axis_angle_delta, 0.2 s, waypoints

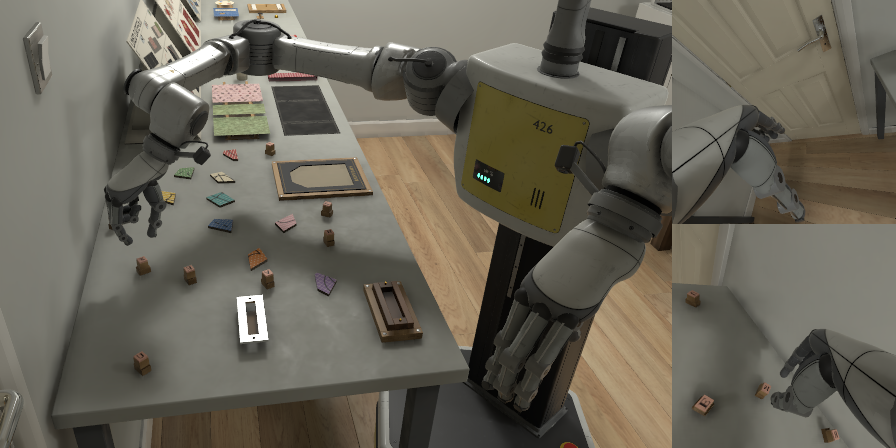R 655 -402 79, 0 0 -100, 99 -12 0, 14, tips 15 29 135, 16 72 135, 7 47 80, -11 43 71. L 551 307 264, 0 0 -100, -100 0 0, 104, tips 9 10 133, 25 -112 135, 6 -113 135, -11 -113 131. Base. Camera 1017 501 705, -57 -62 -54, -75 66 4

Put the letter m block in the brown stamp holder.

right position: 0.4 0.7 -4.4; rotation: -0.15 -0.98 -0.09 0.2; gripper: 1.5; thumb: 0.0 -0.1 -0.1; index: 0.0 0.1 0.0; middle: 0.0 0.0 0.0; ring: 0.1 0.0 0.1
left position: 0.0 0.0 0.0; rotation: -0.34 -0.94 -0.02 0.1
base: 0.0 0.0 0.0
